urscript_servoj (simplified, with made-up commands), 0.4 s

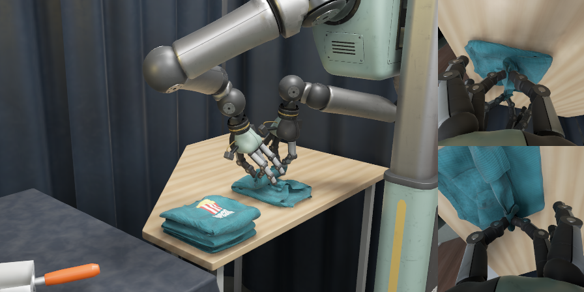R joints -7 15 -42 122 1 -103 58, 332 -58 831, 12 -2 -99, 96 -25 12, 0, tips 0 -11 144, 23 78 145, 0 7 146, -23 78 145. L joints 56 42 -90 115 -60 -19 -26, 338 65 828, -10 -36 -93, 99 3 -12, 1, tips 0 5 145, 23 -78 145, 0 -14 146, -23 -78 146. Torso joints 815. Base. Camera -550 1260 1353, 62 -73 -29, -76 -65 1
right: servoj([-0.1193, 0.2531, -0.7359, 2.1273, 0.0108, -1.7951, 1.0159])
right: rq_move(255)
right: set_thumb([0.000, -0.011, 0.144])
right: set_index([0.023, 0.078, 0.145])
right: set_middle([0.000, 0.007, 0.146])
right: set_ring([-0.023, 0.078, 0.145])
left: servoj([0.9694, 0.7342, -1.5791, 2.0134, -1.0450, -0.3279, -0.4455])
left: rq_move(253)
left: set_thumb([0.000, 0.005, 0.145])
left: set_index([0.023, -0.078, 0.145])
left: set_middle([0.000, -0.014, 0.146])
left: set_ring([-0.023, -0.078, 0.146])
set_torso([0.815])
set_base([0.000, 0.000, 0.0000])

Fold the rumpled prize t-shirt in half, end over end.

right: servoj([-0.1551, 0.3375, -0.8281, 2.1493, 0.0081, -1.7344, 1.1264])
right: set_thumb([0.000, 0.014, 0.129])
right: set_middle([0.000, -0.031, 0.119])
left: servoj([0.8961, 0.7586, -1.6122, 2.0653, -0.9882, -0.4140, -0.4674])
left: rq_move(255)
left: set_thumb([0.000, -0.007, 0.138])
left: set_middle([0.000, 0.006, 0.137])
set_base([0.000, 0.000, -0.0001])
